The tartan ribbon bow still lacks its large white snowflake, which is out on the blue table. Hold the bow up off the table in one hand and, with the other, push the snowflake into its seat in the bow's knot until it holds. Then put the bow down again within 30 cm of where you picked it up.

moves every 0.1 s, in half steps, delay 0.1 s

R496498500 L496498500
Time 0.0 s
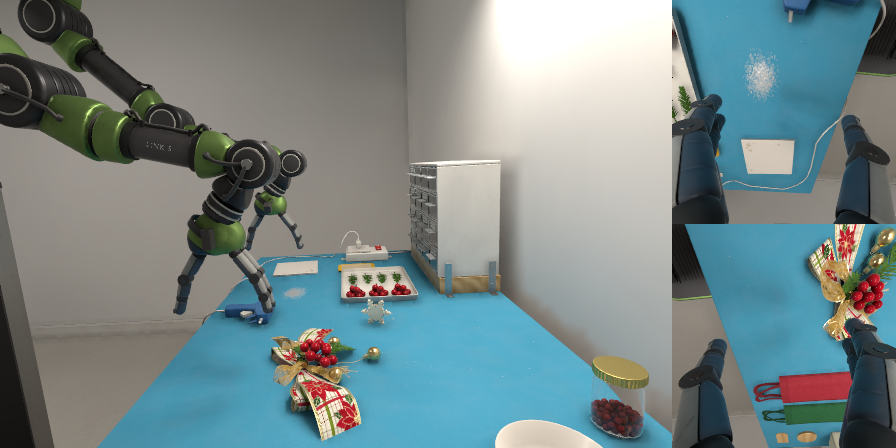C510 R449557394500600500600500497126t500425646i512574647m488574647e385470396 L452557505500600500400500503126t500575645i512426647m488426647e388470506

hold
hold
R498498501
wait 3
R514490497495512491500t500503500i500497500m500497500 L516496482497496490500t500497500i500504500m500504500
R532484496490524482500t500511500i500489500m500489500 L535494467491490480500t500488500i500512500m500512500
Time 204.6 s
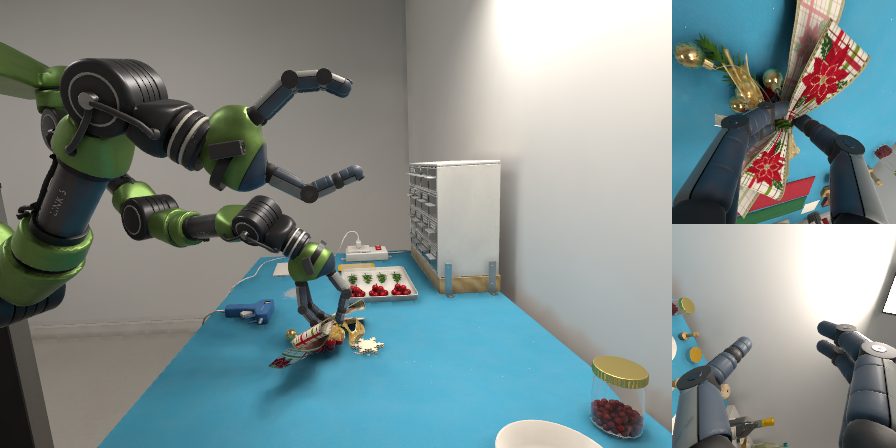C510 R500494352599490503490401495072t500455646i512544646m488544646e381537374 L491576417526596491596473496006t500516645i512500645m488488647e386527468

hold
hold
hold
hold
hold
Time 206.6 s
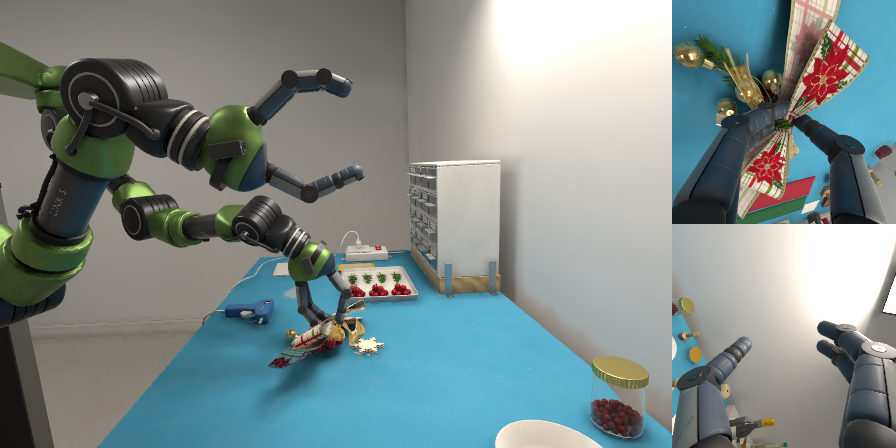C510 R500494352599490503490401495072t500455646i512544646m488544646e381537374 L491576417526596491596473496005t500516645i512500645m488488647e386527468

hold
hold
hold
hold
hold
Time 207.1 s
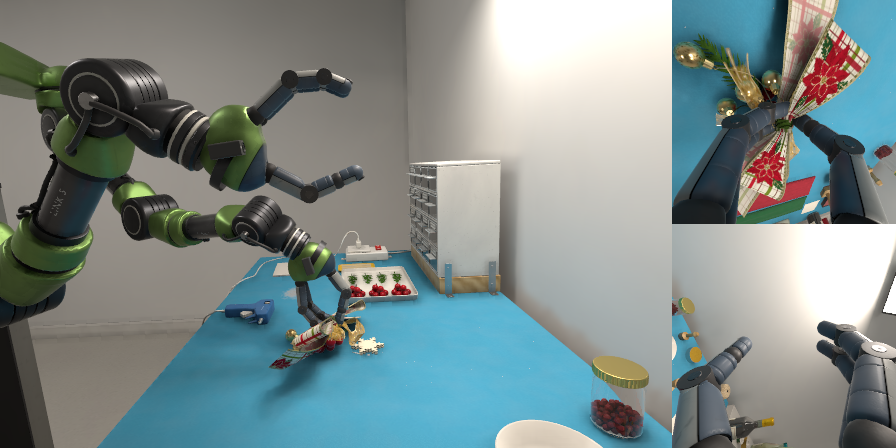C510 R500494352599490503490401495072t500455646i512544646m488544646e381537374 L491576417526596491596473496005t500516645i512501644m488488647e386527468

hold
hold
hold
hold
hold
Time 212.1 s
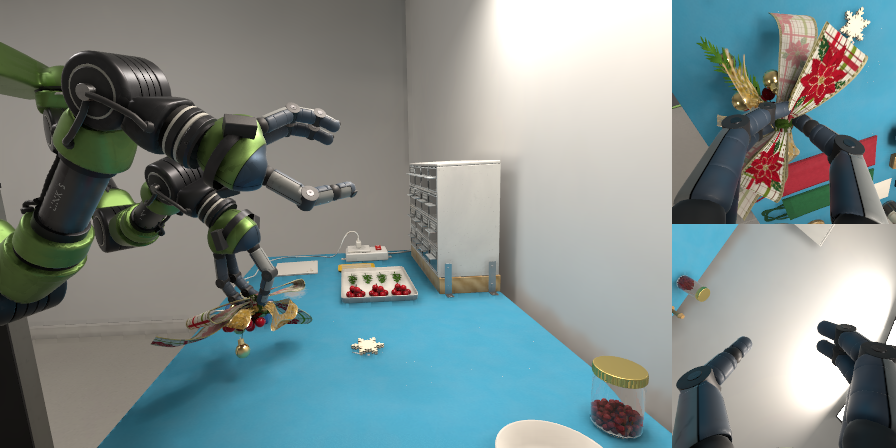C510 R497501363589513544480424562072t500455646i512544646m488544646e382536373 L459557398518598507592486463005t500516645i512501644m488487647e374531458

R486522508457478505500 L517572489
R485522506457478505500 L523570492
R483522502457478505500 L521560493
R483522502455478506500 L518550495
R483522498455478506500 L512540498
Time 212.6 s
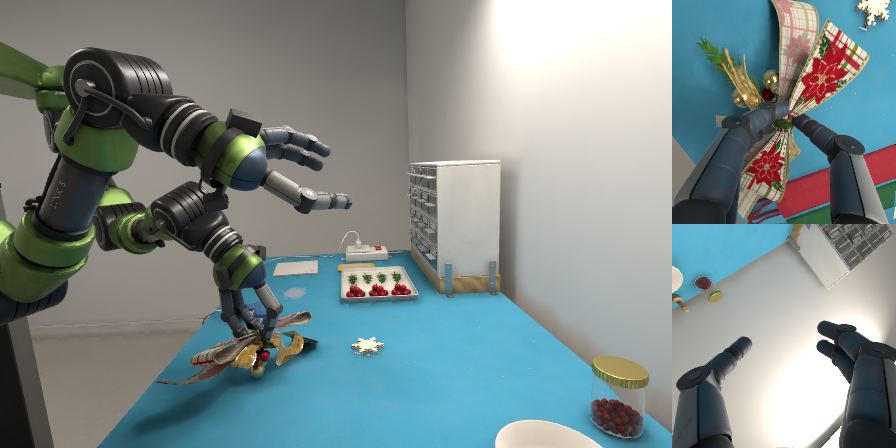C510 R494507364581530551471445578072t500455646i512544646m488544646e382536373 L462571395517598508591488461005t500516645i512501644m488487647e374530457

R482522496456478508500 L509530500
R483524493456478508500 L505528504
R485526492456480508500
R487528489456480508500
R487524489459480509500
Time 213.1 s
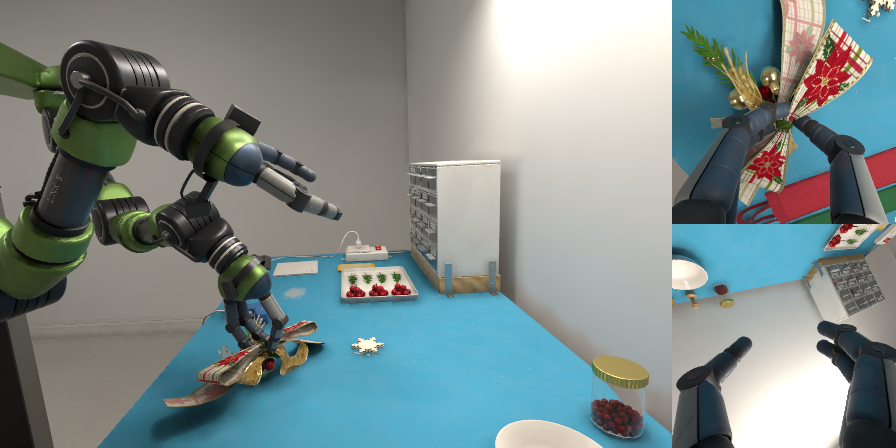C510 R491511363572547551462466586072t500455646i512544646m488544646e383535373 L464574393517598507591487461004t500516645i512502644m488488647e376527456

R490516490470484507500
L497524511
hold
hold
R499500503
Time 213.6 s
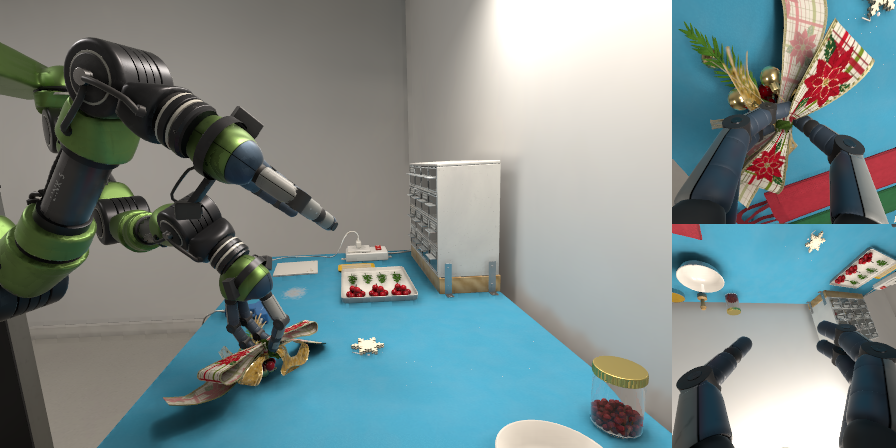C510 R488515361564561546453484587072t500455646i512544646m488544646e384535373 L464574393517598507591487461004t500516645i512502643m488488647e377527456

L500524512
hold
hold
hold
hold
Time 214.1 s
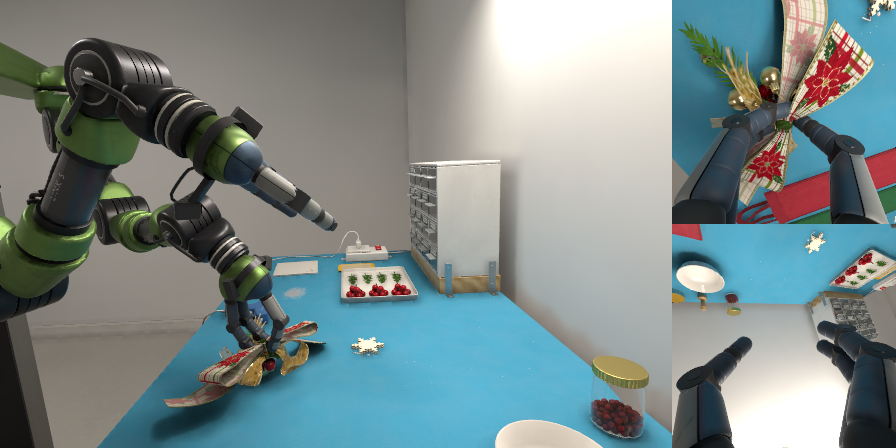C510 R488515361564561546453484587072t500455646i512544646m488544646e384535374 L464574393517598507591487461004t500516645i512502643m488488647e377527456

hold
hold
hold
hold
hold
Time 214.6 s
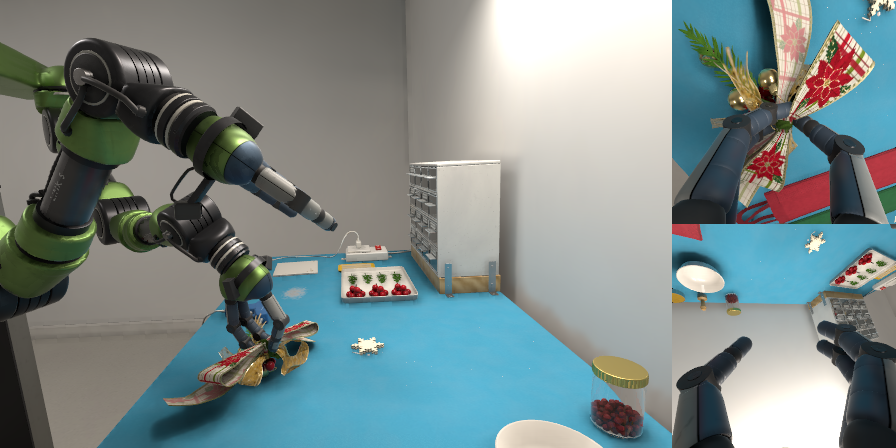C510 R488515361564561546453483587072t500455646i512544646m488544646e384535374 L464574393517598507591487461003t500516645i512503643m488488647e377527456

hold
hold
hold
hold
hold
hold
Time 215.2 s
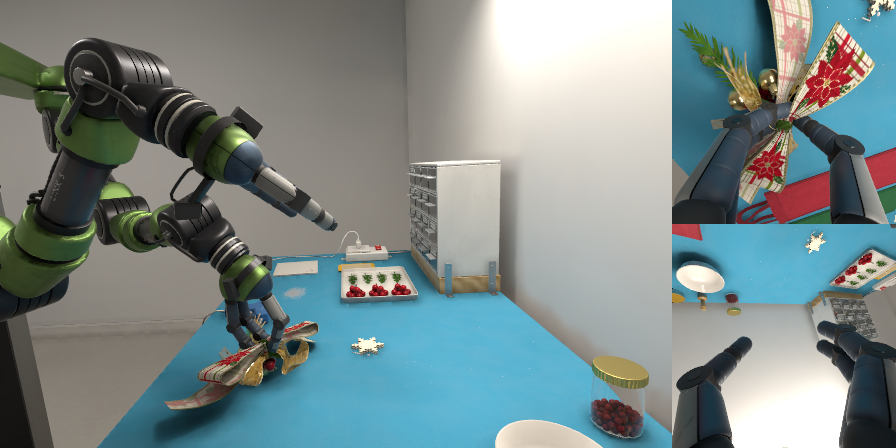C510 R488515361564561546453484587072t500455646i512544646m488544646e384535374 L464574393517598507591487461003t500516645i512503643m488488647e377527456

hold
hold
hold
hold
L499510510
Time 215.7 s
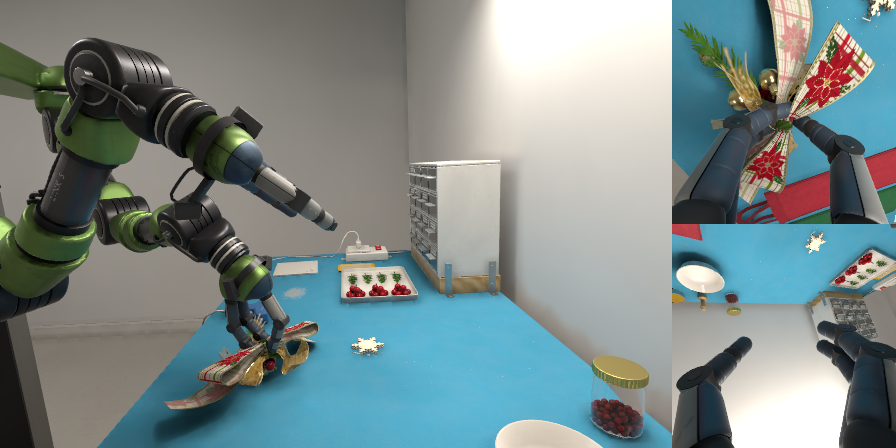C510 R488515361564561546453484587072t500455646i512544646m488544646e384535374 L464574393517598507591487461003t500516645i512503643m488488647e377527456

L499496510
L499480510
L498470508
L498470505
hold
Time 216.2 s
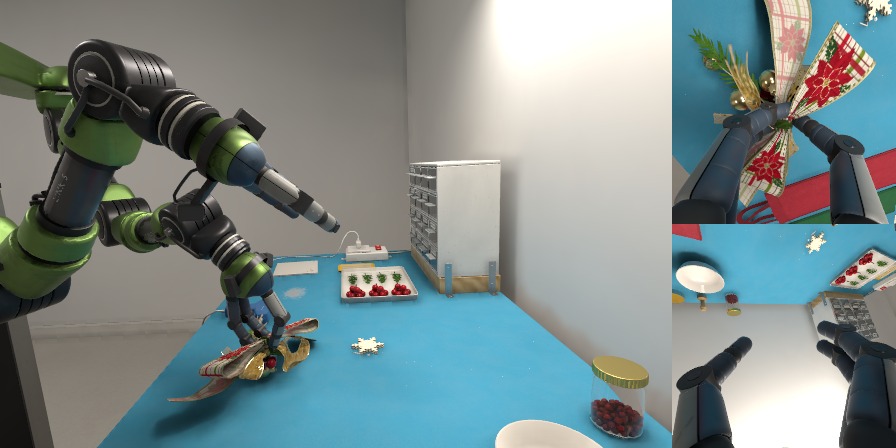C510 R489516361564561546453483587072t500455646i512544646m488544646e384535374 L464572394516598508591488461004t500516645i512503643m488487647e376528456

hold
hold
hold
hold
L496498502
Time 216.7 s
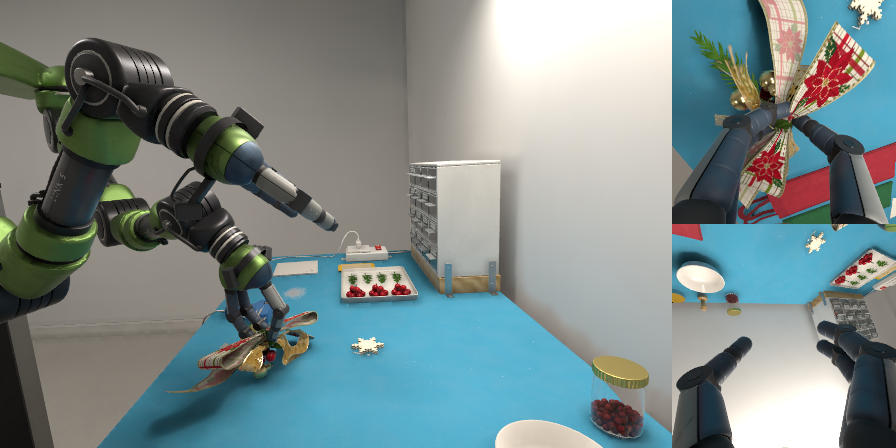C510 R489516361564561546453483587072t500455646i512544646m488544646e383535373 L464570394517598508591487461004t500515645i512503643m488487647e376528456

hold
hold
hold
hold
hold
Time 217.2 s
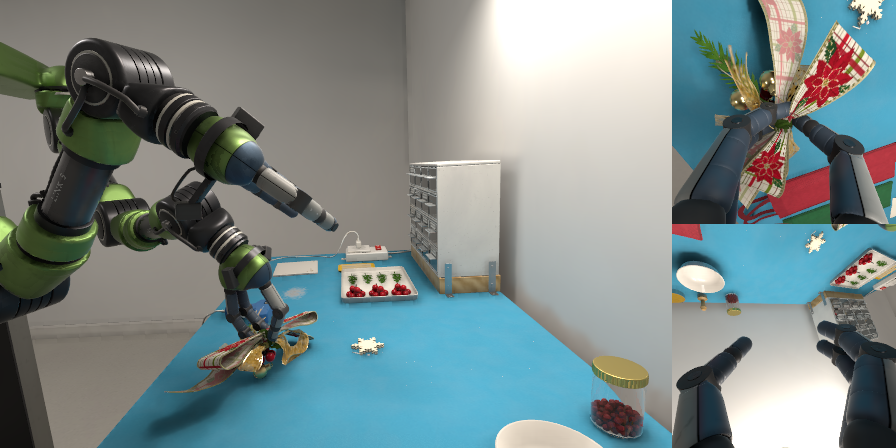C510 R489516361564561546453483587072t500455646i512544646m488544646e383535374 L464570394517598508591487461004t500515645i512503643m488487647e376528456

hold
hold
hold
hold
hold
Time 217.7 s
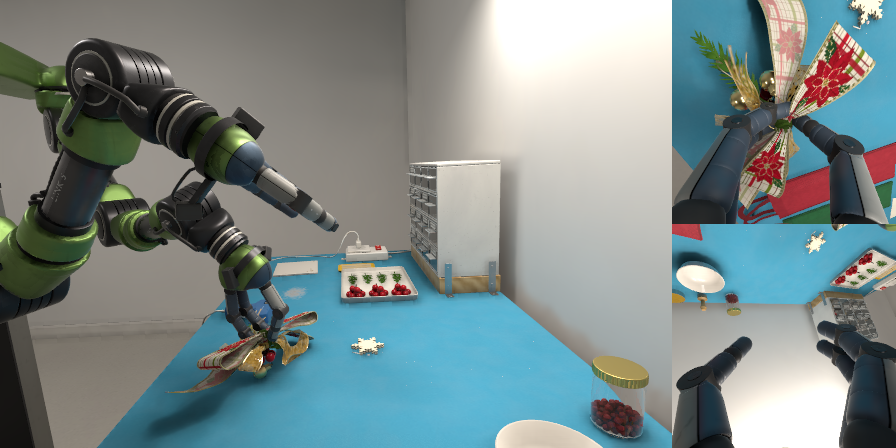C510 R489516361564561546453483587072t500455646i512544646m488544646e383535374 L464570394517598508591487461004t500515645i512503643m488487647e376528456

hold
hold
hold
hold
hold
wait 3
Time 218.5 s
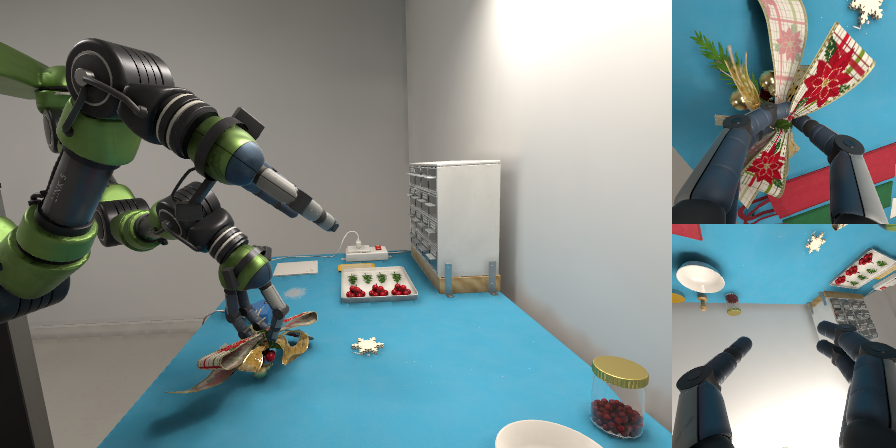C510 R489516361564561546453483587072t500455646i512544646m488544646e383535374 L464570394517598508591487461004t500515645i512503643m488487647e376528456

hold
hold
hold
hold
hold
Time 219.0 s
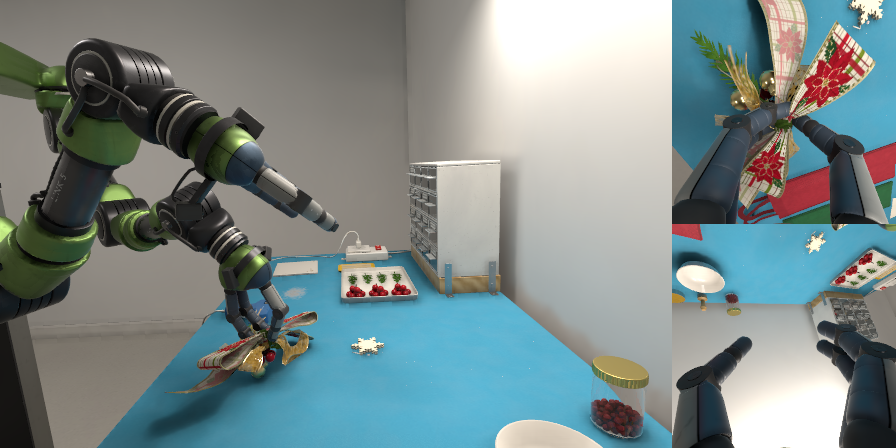C510 R489516361564561546453483587072t500455646i512544646m488544646e383535374 L464570394517598508591487461004t500515645i512503643m488487647e376528456

hold
hold
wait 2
L485500497
L473504492
L461508487
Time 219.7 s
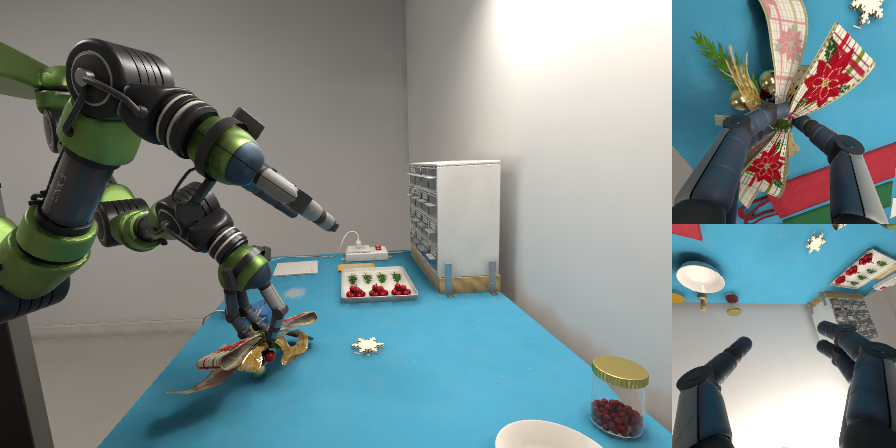C510 R489516361564561546453483587072t500455646i512544646m488544646e383535374 L463570394517598508591487461004t500515645i512503643m488487647e376528456

L457510484
L460514485
L465520490
L474520494
L482520496
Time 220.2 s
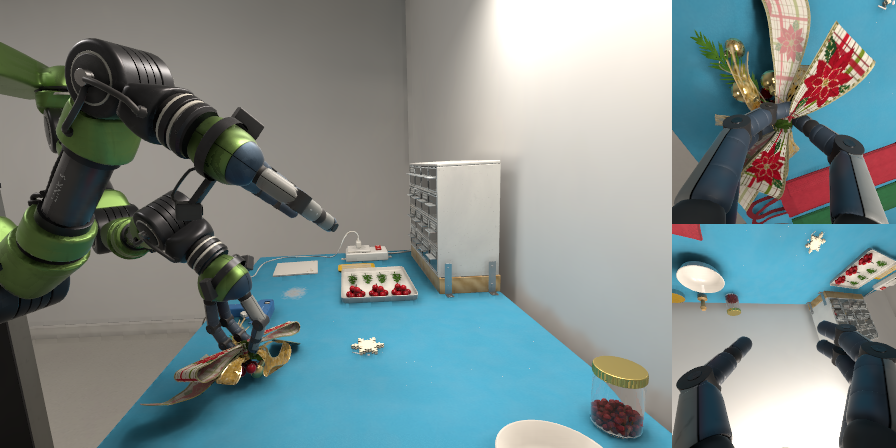C510 R489516361564561546453483587072t500455646i512544646m488544646e383535374 L456573391517598508591487461004t500515645i512503643m488487647e371532456

L490518499
L494516501
L496510502
hold
hold
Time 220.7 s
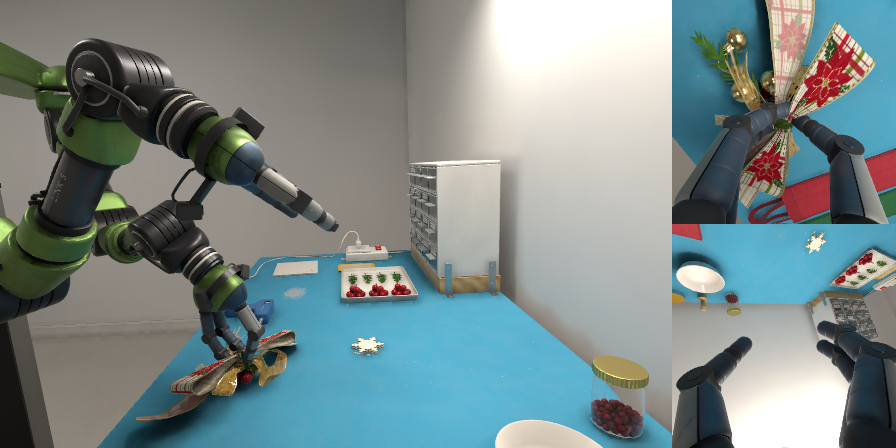C510 R489516361564561546453483587072t500455646i512544646m488544646e383535374 L455577390517598508591487461004t500515645i512503643m488487647e370533456

hold
hold
hold
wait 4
L499500503
L499504503
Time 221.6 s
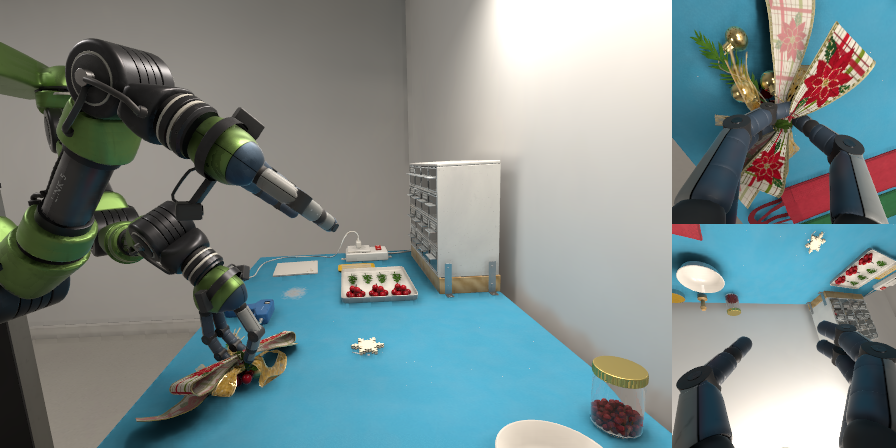C510 R489516361564561546453483587072t500455646i512544646m488544646e383535374 L455577390517598508591487461004t500515645i512503643m488487647e370533456

hold
hold
L496500502
hold
hold
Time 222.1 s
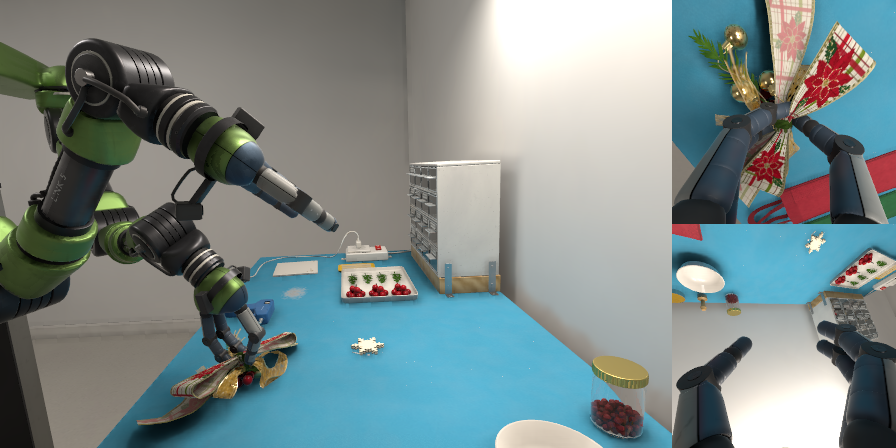C510 R489516361564561546453483587072t500455646i512544646m488544646e383535374 L455578390517598508591487461004t500515645i512503643m488487647e370533456

hold
hold
hold
L501498502i500504498
Lt500490496i500498500m500510496
L503498501t500499499i500486502m500500498
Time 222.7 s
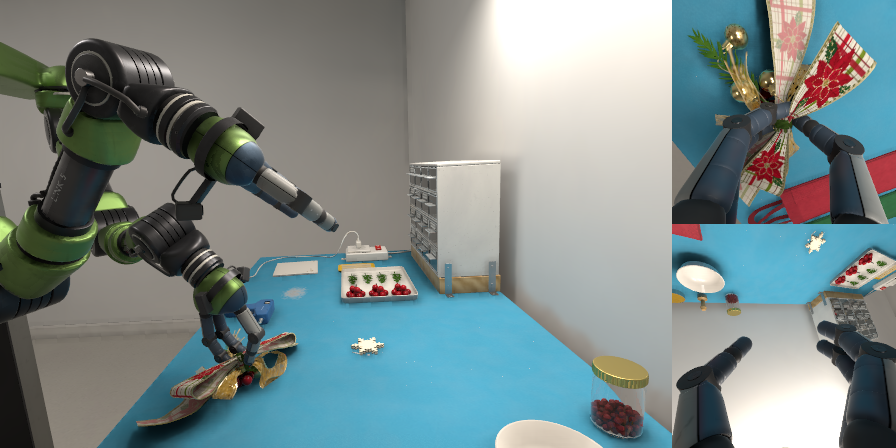C510 R489516361564561546453483587072t500455646i512544646m488544646e383535374 L455578390517598508591487461004t500515645i512503643m488487647e370533456

L503498501t500506500i500478503m500493499
L503498501t500508501i500477503m500493499
Li500477503m500494499
L496492502i500478504
L494486501t500501500i500479504
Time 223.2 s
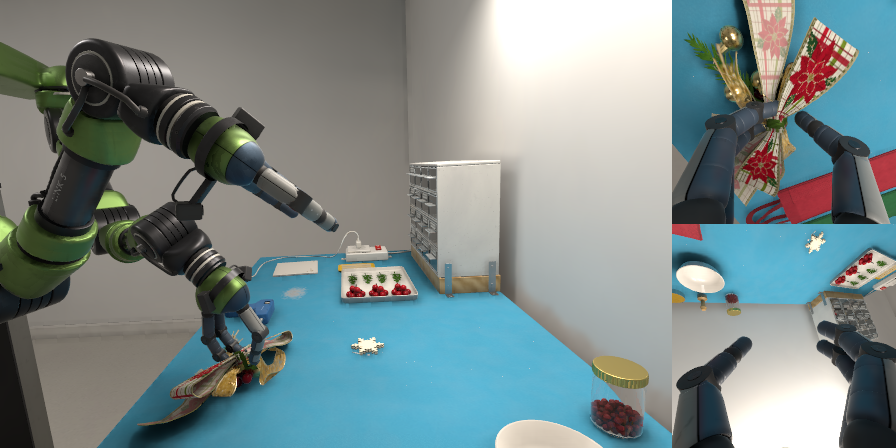C510 R489516361564561546453483587072t500455646i512544646m488544646e383535374 L456577390517598508591487461020t500521645i512490643m488478647e371532456

L493472499i500482504m500505499
L492460498i500485503m500508498
L489444497m500511498
L486432496m500512498
L487444498i500493502m500513498
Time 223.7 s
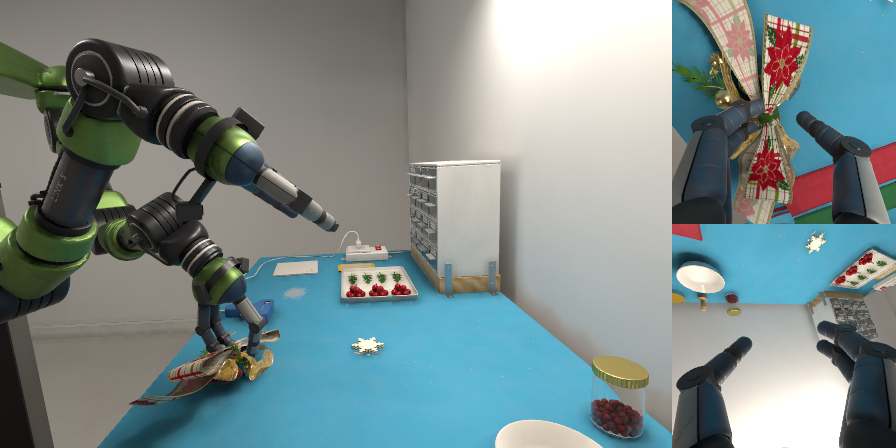C510 R489516361564561546453483587072t500455646i512544646m488544646e383535374 L455573390517598508591487461033t500523646i512475647m488470648e370532455

Li500495501m500512497
Li500499501m500509498
L498494501i500507499m500501500
Li500509499m500496501
Li500509499m500494502
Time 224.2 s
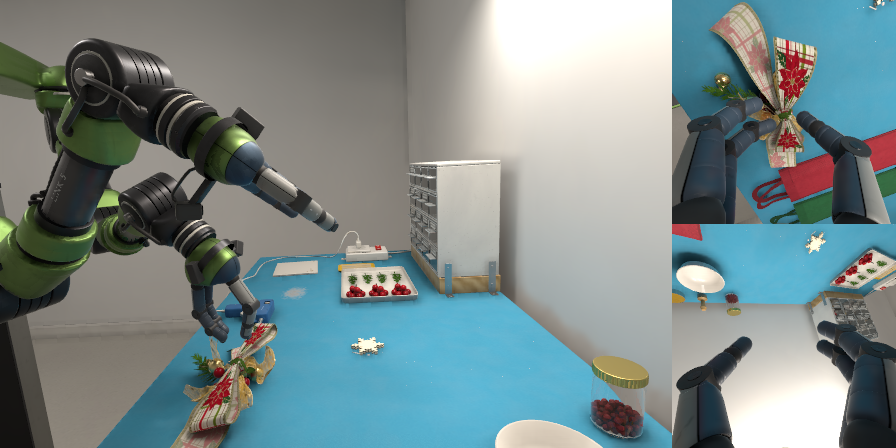C510 R489516361564561546453483587072t500455646i512544646m488544646e383535374 L453566389517598508591487461029t500523646i512469648m488485645e370531454

Li500506499
hold
Lm500499500
hold
hold
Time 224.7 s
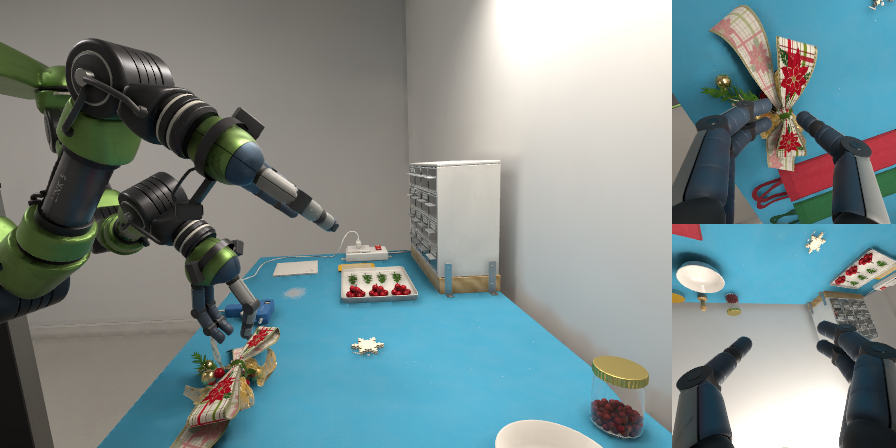C510 R489516361564561546453483587072t500455646i512544646m488544646e383535374 L453565389517598508591487461027t500523646i512478647m488479647e370531454

hold
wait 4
L529470512493494492500t500501500i500499500m500498500
L557442521487488484500
L583416532480482477500m500499500
L589410538479482475500
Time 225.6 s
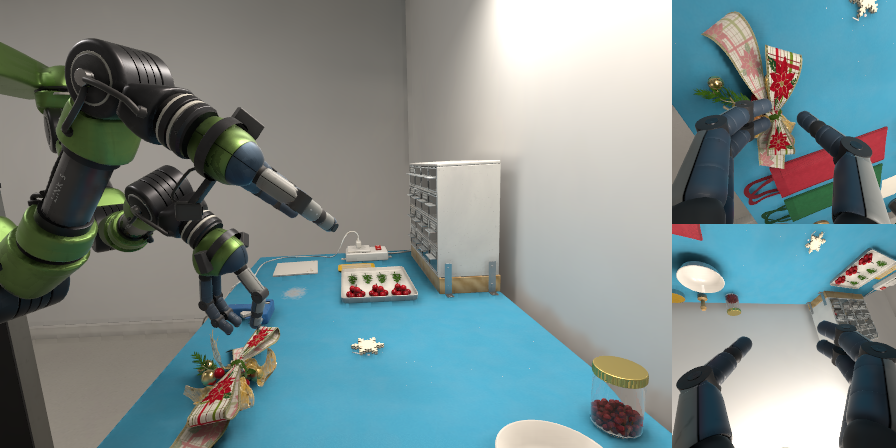C510 R489516361564561546453483587072t500455646i512544646m488544646e383535374 L459560390522598505592481465028t500523646i512478647m488478647e372530455

L588406541480482472500
L587404544480482472500
L582402546480482472500
L581402552481482474500
L577400554483484473500
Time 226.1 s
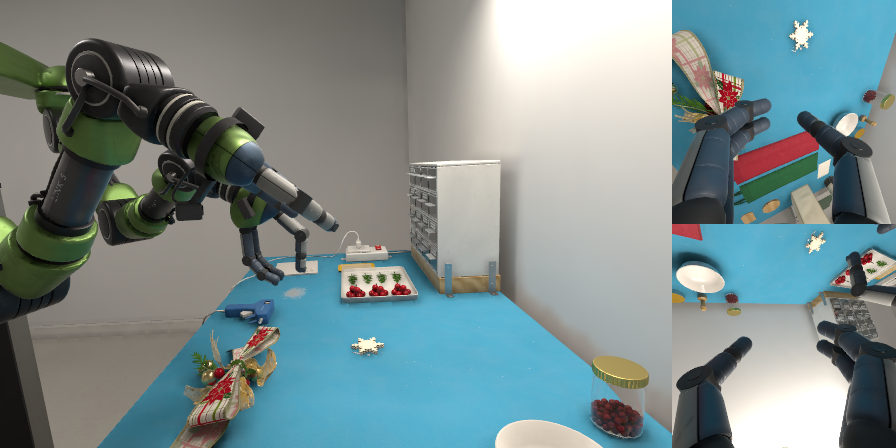C510 R489516361564561546453483587072t500455646i512544646m488544646e383535374 L477542398539592495590461480029t500524646i512478647m488478647e378527458

L574400557483484473500
L568398559483484473500
L566398562483484473500
L562396564485486472500
L560396568485486472500
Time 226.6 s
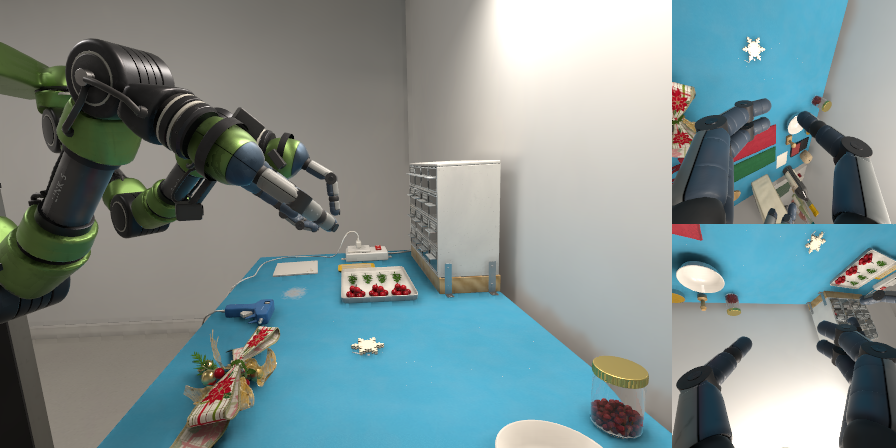C510 R489516361564561546453483587072t500455646i512544646m488544646e383535374 L491524408554584490584445494029t500524646i512478647m488478647e384524461

L553396569485486472500
L551396573485486472500
L546394573486486471500
L543394575486486471500
L539394577486486471500
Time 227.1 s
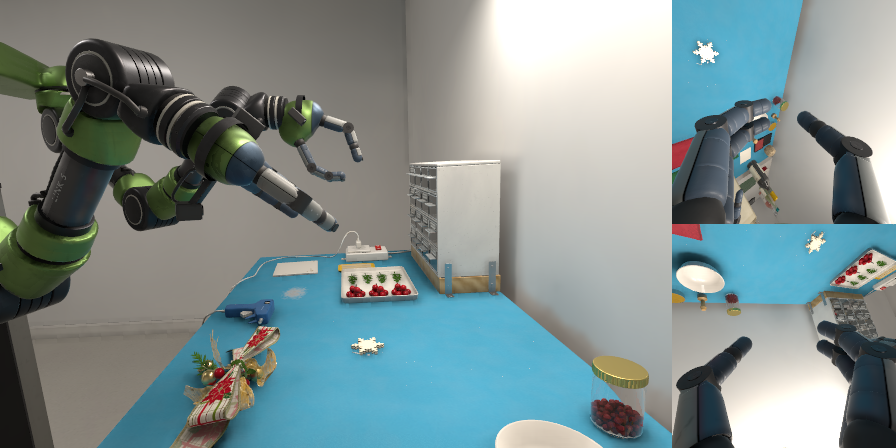C510 R489516361564561546453483587072t500455646i512544646m488544646e383535373 L504501422571569488570429510029t500524646i512478647m488478647e389521466

L536394578486488471500
L531392581489488472500
L527398579490488473500
L516424559494492481500
L506458533496496489500
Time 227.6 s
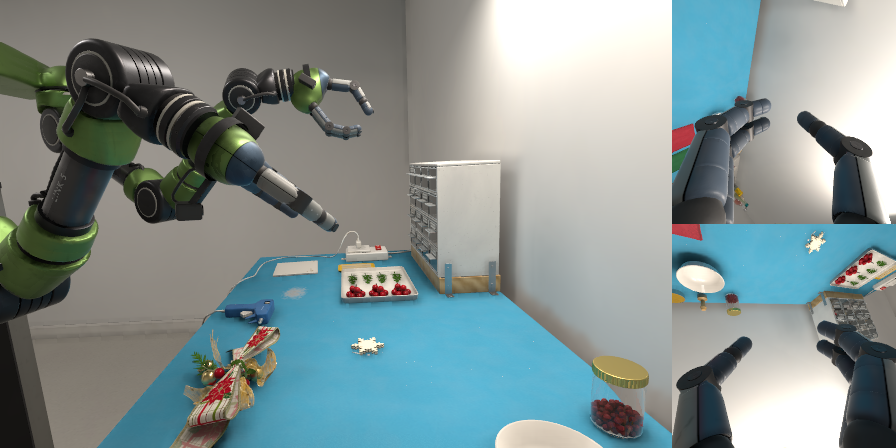C510 R489516361564561546453483587072t500455646i512544646m488544646e383535373 L511482436583555489556420520029t500524646i512478647m488478647e394518470

hold
hold
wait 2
L497498504499500498500
L500492504498500496500
L506480506497500490500
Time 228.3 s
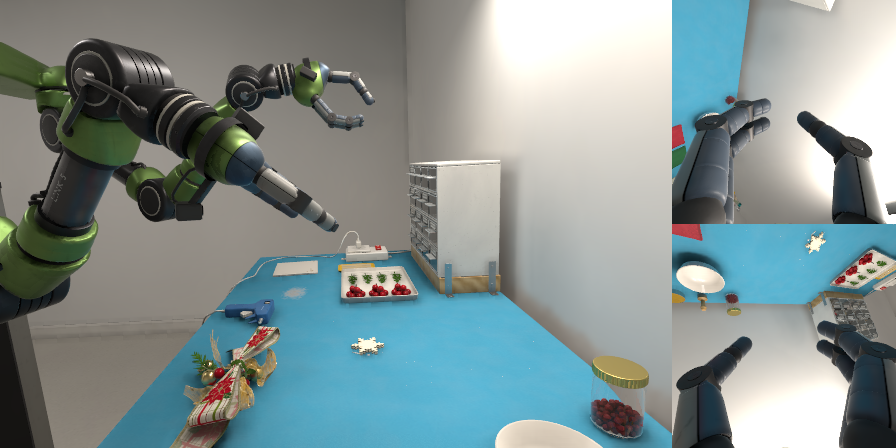C510 R489516361564561546453483587072t500455646i512544646m488544646e383535373 L513476440586550490551417523029t500524646i512478647m488478647e395517472

L512462509494502485500
L517444511492504477500
L521426514490508469500
L522412515490512460500
L520398516490516456500
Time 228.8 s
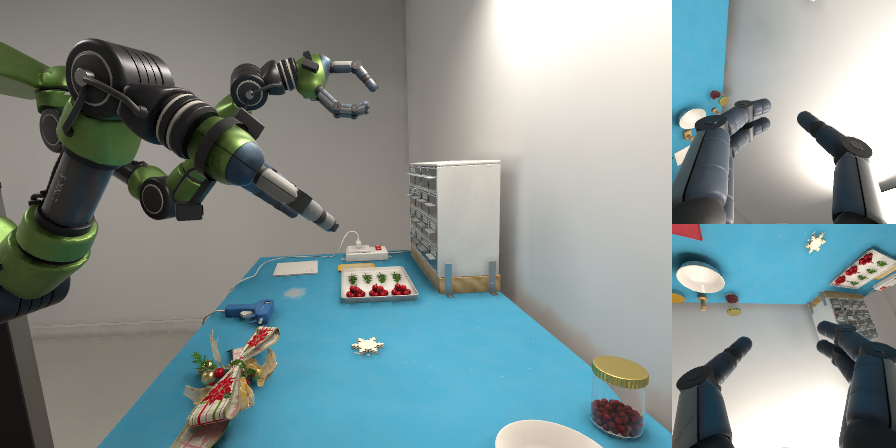C510 R489516361564561546453483587072t500455646i512544646m488544646e383535373 L516469441591540486542413525029t500524646i512478647m488478647e396516473

L515386515491520450500
L507378508494526447500
L496376505497534445500
L482378496500542445500
L470388491505548447500
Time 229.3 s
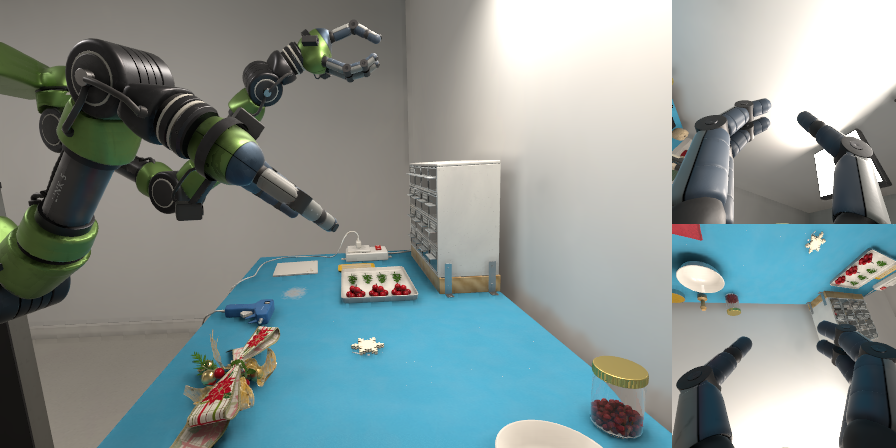C510 R489516361564561546453483587072t500455646i512544646m488544646e383535373 L519446442596507471515405526029t500524646i512478647m488478647e400513478

L457404484513554452500
L444422480520558457500
L433448477528562464500
L425476475536566474500
L421504477543568483500
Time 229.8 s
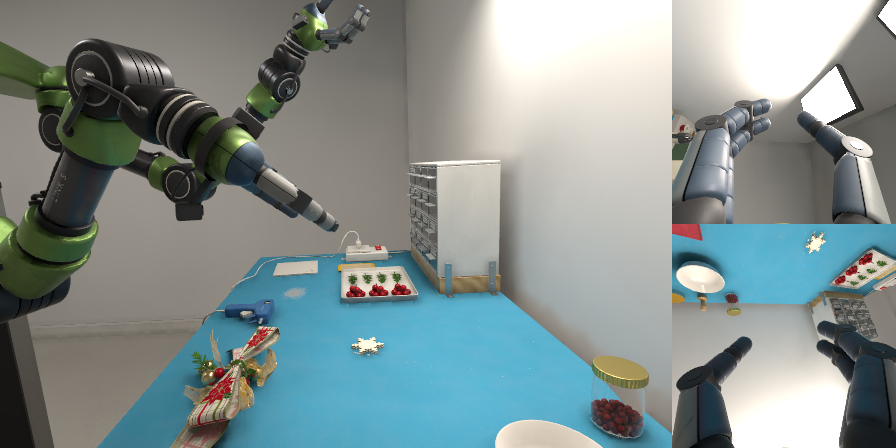C510 R489516361564561546453483587072t500455646i512544646m488544646e383535373 L512427438577483439492402517029t500524646i512478647m488478647e405509486

L421532484549566494500
L422558495554564503500
L423576510557560512500
L427588526559554520500
L430596543561548528500
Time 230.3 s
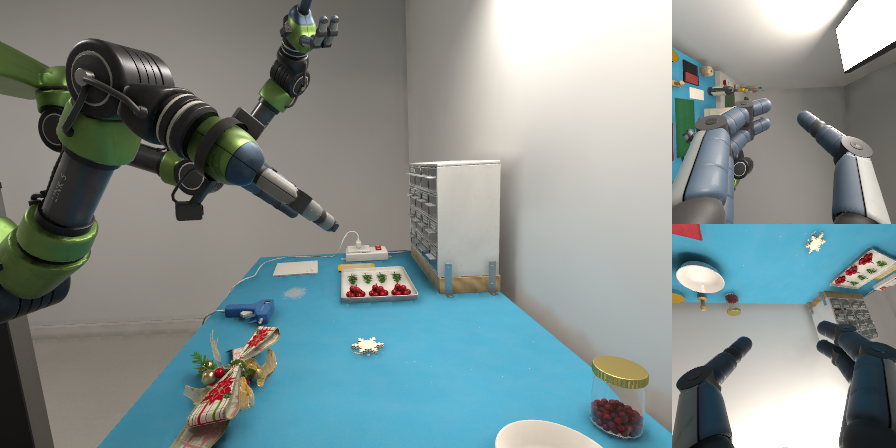C510 R489516361564561546453483587072t500455646i512544646m488544646e383535373 L497432433546501411488401493029t500524646i512478647m488478647e409504495

L435598556561542533500
L439596567560536536500
L443590574556528536500
L449580578551522536500
L454568575546518534500
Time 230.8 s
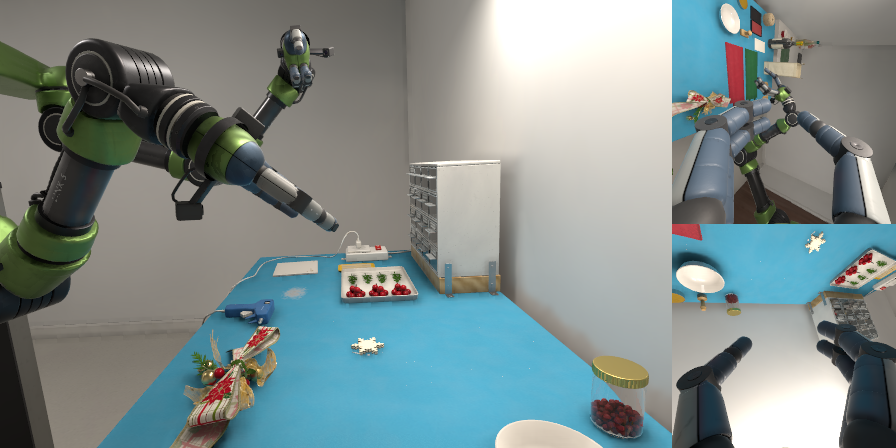C510 R489516361564561546453483587072t500455646i512544646m488544646e383535373 L484452442513543411499410456029t500524646i512478647m488478647e411500504

L459556570541514530500
L464544560534510525500
L472532549527506520500
L479522537519504515500
hold
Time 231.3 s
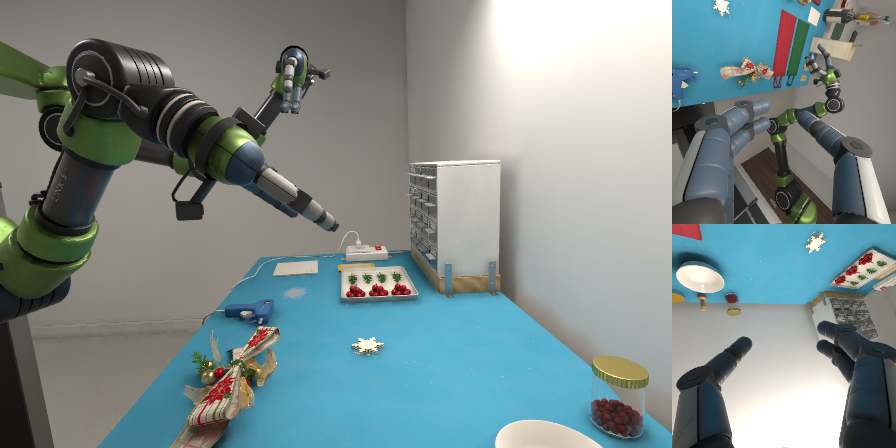C510 R489516361564561546453483587072t500455646i512544646m488544646e383535373 L475466457491569428511429431029t500524646i512478647m488478647e412497509

L492506511
hold
hold
hold
R524512528491494509500t500504500i500496500m500496500
R550526555480486518500i500495500m500495500
